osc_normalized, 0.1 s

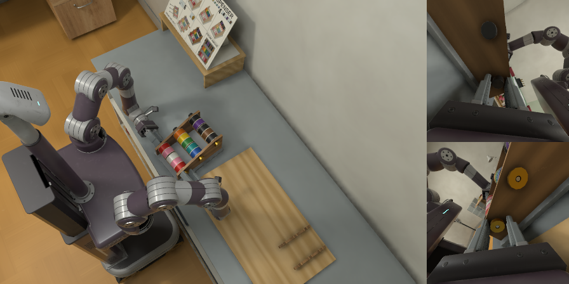R 333 -92 59, -11 98 -14, 77 0 -64, 38. L 308 101 57, 11 -99 -8, -61 -13 78, 32. Base. Camera 86 -603 1548, 26 35 -90, 83 -55 2

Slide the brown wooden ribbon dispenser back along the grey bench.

[0.005, 0.001, 0.002, 0.029, -0.215, 0.033, 1.00, -0.001, 0.000, 0.002, -0.017, 0.084, 0.012, 1.00, 0.000, 0.000, 0.000]
